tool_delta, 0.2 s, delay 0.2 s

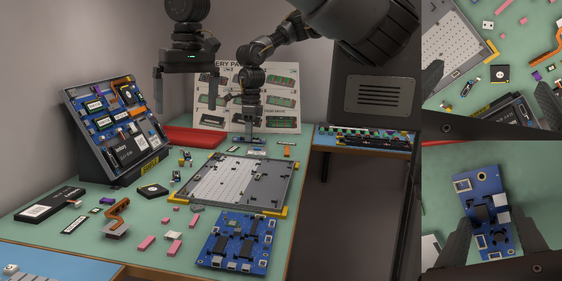R 146 380 1436, 0 100 0, 18 0 98, 49. L -48 169 877, 0 100 0, -91 0 -41, 110. Base. Camera 1222, 1 27 96, 100 -3 0

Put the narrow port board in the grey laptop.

R500500494500500500487 L500500500 B500500500
